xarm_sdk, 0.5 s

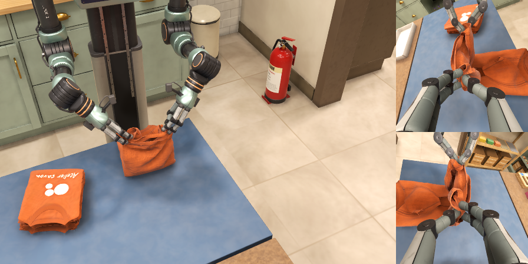R 455 -73 178, 26 64 -72, 94 0 33, 0, tips 0 -10 146, 12 2 147, -12 4 146. L 451 64 178, 26 -64 -73, -94 0 -33, 0, tips 0 7 145, 12 -6 148, -12 -6 147. Base. Camera 1493 -191 1162, -69 24 -68, 32 95 1
right.set_servo_cartesian([454.5, -72.7, 177.8, 155.3, -37.2, 105.5])
right.set_gripper_position(0)
right.move_thumb(0.0, -9.8, 145.5)
right.move_index(11.5, 1.8, 146.9)
right.move_middle(-11.5, 4.4, 146.4)
left.set_servo_cartesian([450.7, 64.2, 178.0, -155.3, -37.0, -105.4])
left.set_gripper_position(0)
left.move_thumb(0.0, 7.5, 145.4)
left.move_index(11.5, -6.4, 147.6)
left.move_middle(-11.5, -5.5, 147.1)
base.move(0.0, 0.0, 0.0)

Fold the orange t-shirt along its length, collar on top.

right.set_servo_cartesian([409.9, -71.1, 151.0, 146.3, -35.1, 110.7])
right.move_thumb(0.0, 4.5, 138.3)
right.move_index(11.5, -10.6, 140.8)
right.move_middle(-11.5, -6.3, 141.3)
left.set_servo_cartesian([408.0, 64.7, 151.6, -146.4, -35.2, -110.7])
left.set_gripper_position(1)
left.move_thumb(0.0, -7.1, 138.6)
left.move_index(11.5, 7.3, 141.7)
left.move_middle(-11.5, 6.3, 141.3)
